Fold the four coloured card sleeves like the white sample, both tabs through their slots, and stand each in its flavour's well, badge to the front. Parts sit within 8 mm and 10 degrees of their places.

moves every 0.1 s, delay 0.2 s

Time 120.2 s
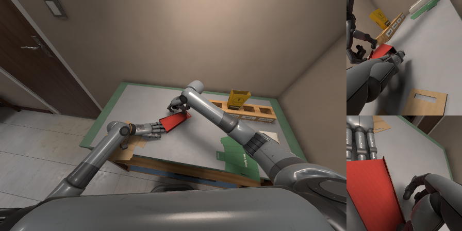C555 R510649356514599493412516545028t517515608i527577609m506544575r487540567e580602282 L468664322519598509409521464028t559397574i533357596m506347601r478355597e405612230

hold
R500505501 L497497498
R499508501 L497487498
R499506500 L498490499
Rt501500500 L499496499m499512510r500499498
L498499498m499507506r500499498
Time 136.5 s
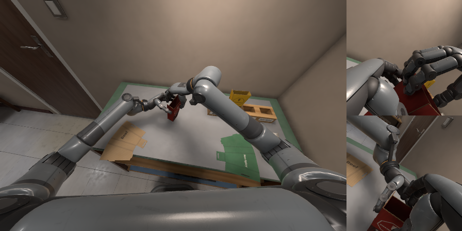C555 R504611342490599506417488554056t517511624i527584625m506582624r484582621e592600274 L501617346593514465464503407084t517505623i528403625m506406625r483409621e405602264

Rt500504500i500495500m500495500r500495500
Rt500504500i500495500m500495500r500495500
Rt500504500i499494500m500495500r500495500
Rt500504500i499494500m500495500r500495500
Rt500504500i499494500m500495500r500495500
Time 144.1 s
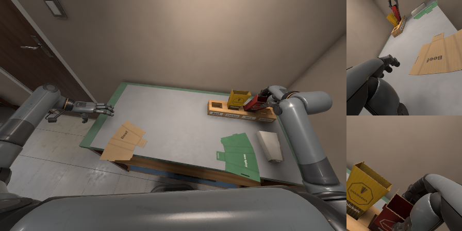C555 R618612348505596527515472595029t517520624i525565625m506566624r486567621e608602228 L395640339515599504405516475096t517537606i532370607m506369607r479369604e382581251

R503507519487500502500
R502506512492500501500
R501504505496500501500
R500502501i500494499
hold
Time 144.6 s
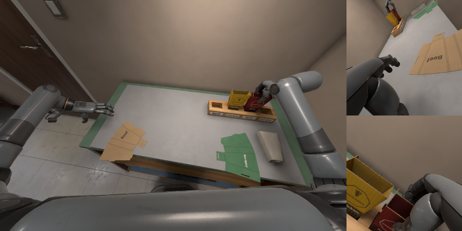C555 R620617357502600503515497599029t517520624i525565625m506566624r486567621e613595246 L395640339515599504405515475096t517537606i532370607m506369607r479369604e382581250

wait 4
R500499500
hold
hold
hold
Rt500505499i500497499m500498499
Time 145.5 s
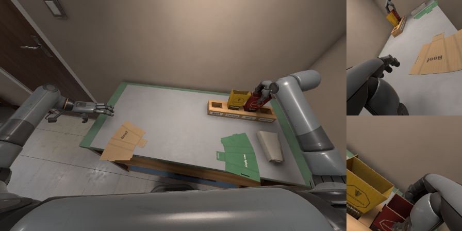C555 R620617358501600502515498599030t517520624i525565625m506566624r486567621e613595247 L395640339515599504405515475096t517537606i532370607m506369607r479369604e382581250

Rt500499500i500501500m500501500r500501500
hold
Rt500499500i500502500m500502500r500502500
Rt500498500i500502500m500502500r500503500
Rt500497500i500503500m500503500r500504500
Rt500492500i501512500m500510500r499510500
Rt500488500i502517500m500515500r499514500
Ri501514499m500514500r499512500
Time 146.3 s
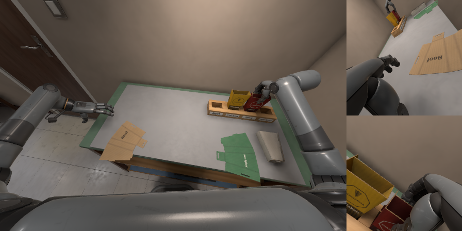C555 R620617358501600502515498599036t517517624i525569625m506569624r485571621e613595247 L395640339515599504405515475096t517537606i532370607m506369607r479369604e382581250

Rt500496500r499507500
Rt500501500
Ri500501500
Rt500501500r500501500
R500499500
R500494500
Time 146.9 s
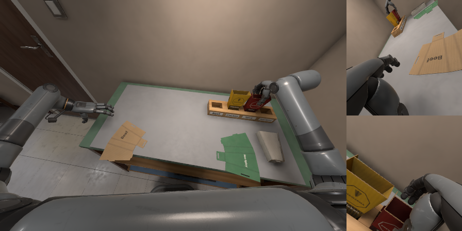C555 R620617358501600502515498599062t517507624i527586624m506586624r484586621e613595247 L395640339515599504405515475096t517537606i532370607m506369607r479369604e382581250

R500486500
R498476499
R497466498
R483468494
R463478488
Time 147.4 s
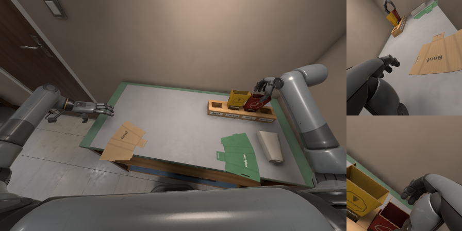C555 R619610357501600502515498599062t517507624i527586624m506586624r484586621e614593248 L395640339515599504405515475096t517537606i532370607m506369607r479369604e382581250

R448490484
R441498483
R439502482500500500500
R439502482
R440502482
